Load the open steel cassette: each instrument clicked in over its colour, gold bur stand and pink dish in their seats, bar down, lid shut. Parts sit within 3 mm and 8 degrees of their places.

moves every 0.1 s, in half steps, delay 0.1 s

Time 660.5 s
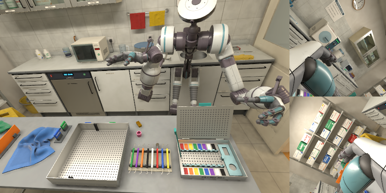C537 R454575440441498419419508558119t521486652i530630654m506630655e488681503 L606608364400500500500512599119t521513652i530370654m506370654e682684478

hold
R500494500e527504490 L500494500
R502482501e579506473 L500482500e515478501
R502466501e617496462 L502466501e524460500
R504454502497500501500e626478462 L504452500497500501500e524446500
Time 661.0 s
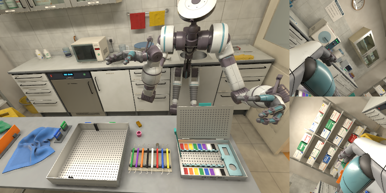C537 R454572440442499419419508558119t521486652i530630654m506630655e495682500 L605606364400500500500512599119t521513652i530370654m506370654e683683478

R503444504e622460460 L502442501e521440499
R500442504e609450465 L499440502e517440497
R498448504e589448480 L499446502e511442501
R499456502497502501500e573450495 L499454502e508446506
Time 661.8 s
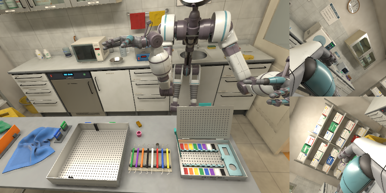C537 R455550442441496419419509558119t521486652i530630654m506630655e534662490 L606583364400499500500514599119t521513652i530370654m506370654e688659478

R500458500e565438506 L500456500e502446510
R502458501e569436508 L500460500e501446512
R500462500e576432507 L500464500e502446514
R499468497e583430510 L500470500e501448516
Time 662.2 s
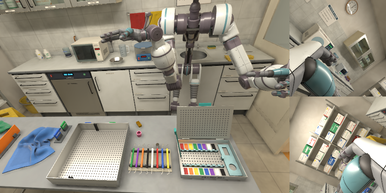C537 R455541442441496419419509558119t521486652i530630654m506630655e548649491 L606574365400499500500514599119t521513652i530370654m506370654e688647480

R500482496503500499500e584432519 L501486498503500499500e497452521
R501498494e580446518 L499504497504500500500e498468519
R499510493503500499500e558470508 L499516497
Re527492499
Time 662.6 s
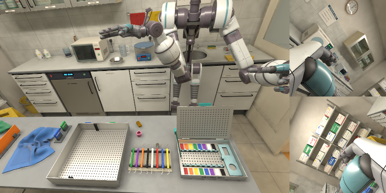C537 R455538441442498419419509558119t521486652i530630654m506630655e565635494 L606571364400499500500512599119t521513652i530370654m506370654e688637483

hold
hold
hold
B503501500
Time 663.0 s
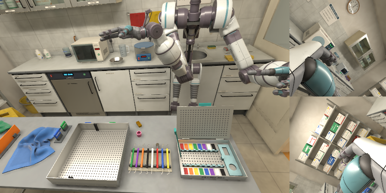C537 R454539440442498419419508558119t521486652i530630654m506630655e568634494 L606573364400499500500512599119t521514652i530370654m506370654e688638484

R501496503 B513503500
B528507500
L499506488501500498500 B542511500
L500510482 B552514500
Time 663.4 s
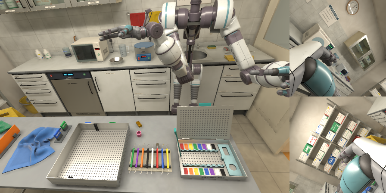C537 R455538435442498419419509558119t521486652i530630654m506630655e568634489 L606571359400499500500513599119t521514652i530370654m506370654e688638479

B557515500
B556514500
B549512500
B537510500
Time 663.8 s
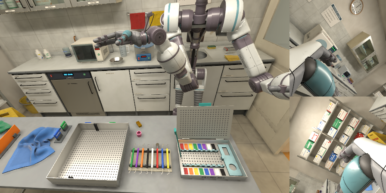C537 R456540410442499419419508558119t521486652i530630654m506630655e569634465 L607573334400500500500512599119t521514652i530370654m506370654e689638455

B523506500
hold
hold
hold
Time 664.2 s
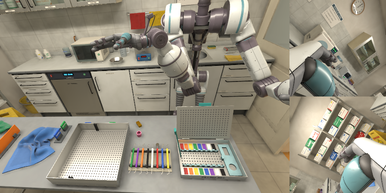C537 R456540398442499419419508558119t521486652i530630654m506630655e569634453 L607574322400500500500512599119t521514652i530370654m506370654e690638443

hold
hold
hold
hold
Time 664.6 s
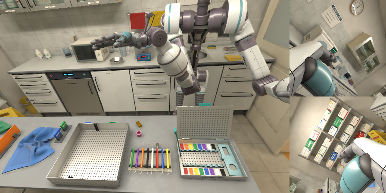C537 R456539401442498419419509558119t521486652i530630654m506630655e569634454 L607572325400500500500512599119t521514652i530370654m506370654e690638444

hold
hold
hold
hold
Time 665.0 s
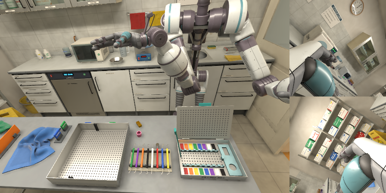C537 R456539401442498419419508558119t521486652i530630654m506630655e569634454 L607572324400500500500512599119t521514652i530370654m506370654e690638444

hold
R502496496
R504488495501498503500
R506482492504498506500
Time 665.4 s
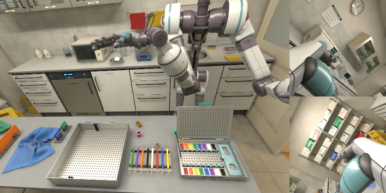C537 R456539400442498419419508558119t521486652i530630654m506630655e569634454 L607573324400500500500512599119t521514652i530370654m506370654e690638444

R508476488505496509500
R510470483504496511500
R512466479506496511500
R515460478507494514500
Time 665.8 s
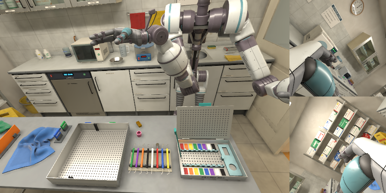C537 R458533397444497417417501556119t521486652i530630654m506630655e567633452 L607573324400500500500512599119t521514652i530370654m506370654e690638444

R517454477508494517500
R520452476509494519500
R524450473510494520500
R524450473510494520500e459498489
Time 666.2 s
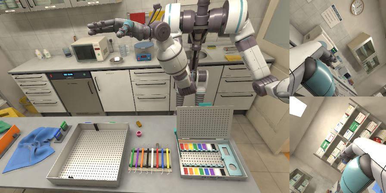C537 R462524392448496415416487552119t521486652i530630654m506630655e562632450 L607572324400500500500512599119t521514652i530370654m506370654e690638444

R524448476510494520500e454498489
R522452477511494523500
R522456477511494523500
R521462479511496523500e449500496
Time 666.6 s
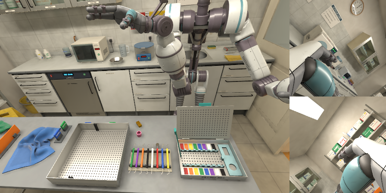C537 R466514387451495413417472548119t521486652i530630654m506630655e553631447 L607572324400500500500512599119t521514652i530370654m506370654e690637444

R519466483512496521500e444502498
R516472485513496519500e442502501
R511476485513496519500e440504505
R508484488515498520500e438506510
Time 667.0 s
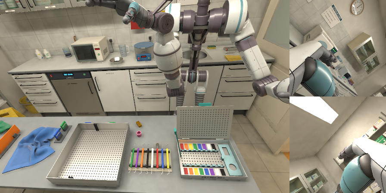C537 R471506382454497411422454542119t521486652i530630654m506630655e542631446 L607572324400500500500512599119t521514652i530370654m506370654e690638444

R505492489516498518500e436510514
R504496491514496518500e433508515
R502498490514496518500e432508519
R501504489517498517500e429508524
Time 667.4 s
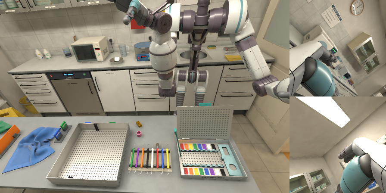C537 R472505380456500410429439535119t521486652i530630654m506630655e529632448 L607573324400500500500512599119t521514652i530370654m506370654e690638444

R502504492517498517500e426502525
R502508492518498517500e426504530
R500512491520498518500e424502530
R500510491520496518500e423498532
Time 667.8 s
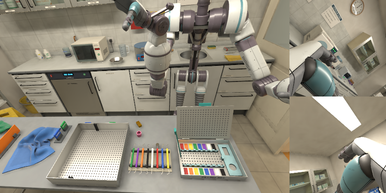C537 R472506378456506411437427526119t521486652i530630654m506630655e514633454 L607573324400500500500512599119t521514652i530370654m506370654e690638444

R500514491522496519500e421496536
R497518492524498520500e420494538
R499522493524498520500e420492540
R500524491526498521500e420488544
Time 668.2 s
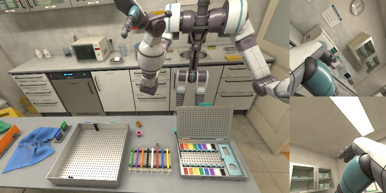C537 R472510376455515412448415512119t521486652i530630654m506630655e498632461 L607573324400500500500512599119t521514652i530370654m506370654e690638444

R500524491527498524500e419484546
R500526491527498524500e421478547
R501534487528498524500e422478549
R506534483530498530500e422472549
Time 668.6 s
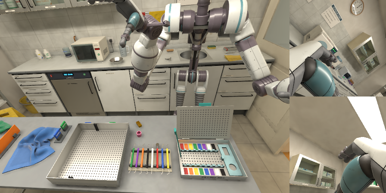C537 R472515374453522414461408497119t521486652i530630654m506630655e481629470 L607573324400500500500512599119t521514652i530370654m506370654e690638444

R516538475530498539500e423468550
R532548460532496550500e425464551
R555560440534494564500e431460549
R580574423531490579500e439458540
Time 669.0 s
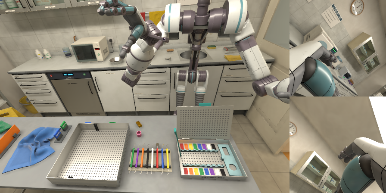C537 R477525368445526420494404473119t521486652i530630654m506630655e466623480 L607573324400500500500512599119t521514652i530370654m506370654e690638444

R599590416528484586500e451462534
R609612419524480586500e457470531
R609618428518474584500e460466523
R604626434515466571500e463462518
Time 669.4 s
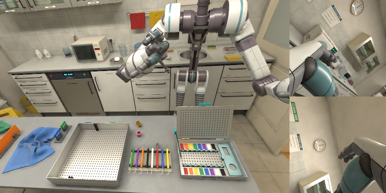C537 R497544351443506418552426458119t521486652i530630654m506630654e455616487 L607572324400500500500512599119t521514652i530370654m506370654e690638444

R592618437513458552500e466458506
R576598441513454533500e473452492
R560580442516450514500e476450480
R547556442520448496500e479446470
